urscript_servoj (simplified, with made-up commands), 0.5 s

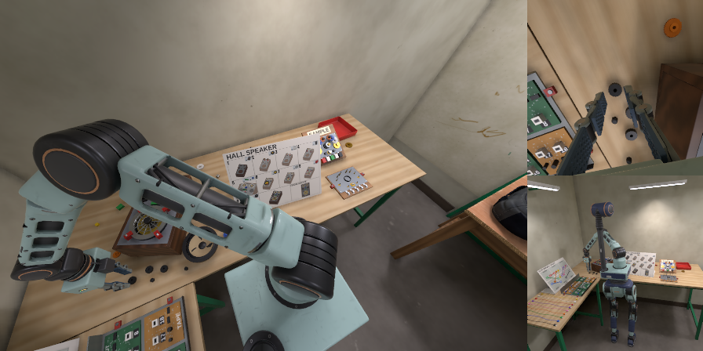R joints -47 56 27 88 -33 44 5, 267 503 859, 0 0 -100, 99 -13 0, 33. Torso joints 419. Base. Head -24 52. Camera -11 105 1548, 56 -25 -79, -41 -91 0
servoj([-0.8134, 0.9773, 0.4716, 1.5331, -0.5721, 0.7728, 0.0808])
rq_move(195)
set_torso([0.419])
set_base([0.000, 0.000, 0.0000])
set_head([-0.4204, 0.9089])

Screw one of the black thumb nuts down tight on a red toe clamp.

servoj([-0.8101, 1.0008, 0.4765, 1.5299, -0.5984, 0.7588, 0.1005])
set_base([0.000, 0.000, -0.0001])
set_head([-0.4194, 0.9083])
